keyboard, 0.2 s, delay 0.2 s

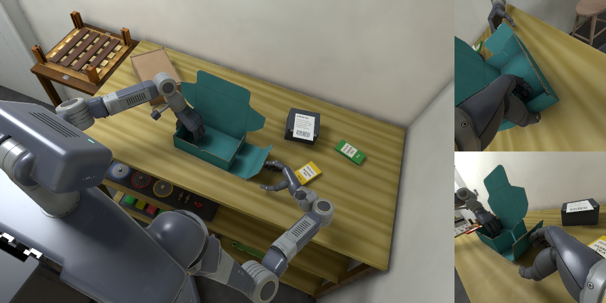R 201 1007 530, -81 53 25, 15 -22 96, 61, tips 15 11 124, 22 92 126, 4 82 125, -13 83 122, -27 85 109. L -88 1030 712, -12 99 6, -89 -14 44, 49, tips 16 -17 125, 21 -83 125, 4 -79 125, -12 -80 121, -28 -82 109. Base. Camera 1053, 6 85 53, 100 -7 0

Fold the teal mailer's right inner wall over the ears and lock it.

R> a2 e1 j2 x3 index 0 -3 -1 L> x15 index 0 1 0 B 0 0 -0.1
